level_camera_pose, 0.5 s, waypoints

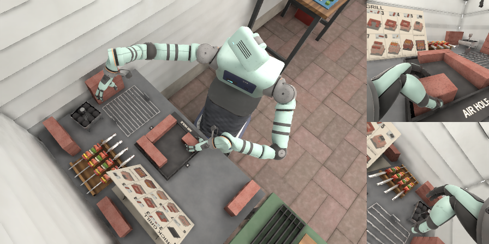R -303 1002 606, -1 100 0, -72 0 -70, 73, tips 13 -3 104, 20 81 105, 5 82 105. L 116 1247 457, -51 68 53, 72 0 70, 58, tips 13 -3 104, 21 -74 105, 4 -74 105. Base. Camera 1295, 5 91 42, 100 -6 0
R424751401499600500428500430073t500500500i500500500m500500500 L529812364449568553572500570058t500500500i500500500m500500500 B500500500

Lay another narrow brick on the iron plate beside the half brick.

Rt500499500 L537798355457576549582510556073t500507500i499492500m501491500
